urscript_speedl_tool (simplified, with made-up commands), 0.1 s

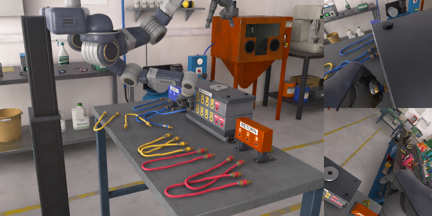R 235 73 1318, 0 100 0, 92 0 40, 72, tips 15 -12 123, 15 106 124, 6 43 74, -10 40 66, -21 39 60. L 151 514 1590, 34 92 21, 53 0 -85, 0, tips 13 -42 122, 14 -68 126, 6 -45 63, -10 -43 56, -22 -42 51. Base. Camera 1445, 0 31 95, 100 0 0

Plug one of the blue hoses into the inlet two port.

right: speedl(in_tool([0.000, 0.000, 0.000, 0.00, 0.00, 0.00]), a=5)
right: rq_move(65)
right: set_thumb([0.000, 0.000, 0.000])
right: set_index([0.000, 0.000, 0.000])
right: set_middle([0.000, 0.000, 0.000])
right: set_ring([0.000, 0.000, 0.000])
right: set_little([0.000, 0.000, 0.000])
left: speedl(in_tool([-0.027, -0.016, -0.011, -0.09, -0.01, 0.20]), a=5)
left: rq_move(255)
left: set_thumb([0.000, 0.000, 0.000])
left: set_index([0.000, 0.000, 0.000])
left: set_middle([0.000, 0.000, 0.000])
left: set_ring([0.000, 0.000, 0.000])
left: set_little([0.000, 0.000, 0.000])
set_base([0.000, 0.000, 0.00])
